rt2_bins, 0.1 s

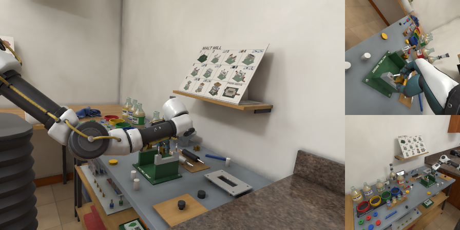R 557 -323 136, 28 -6 -96, 25 97 1, 18, tips 15 29 124, 24 62 125, 6 62 125, -10 43 56, -22 42 50. Base. Camera -79 -877 471, 75 62 -22, 65 -76 8

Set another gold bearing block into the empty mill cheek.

0 128 128 127 128 128 128 247 128 128 128 128 128 128 128 128 128 128 128 128 128 128 128 128 128 128
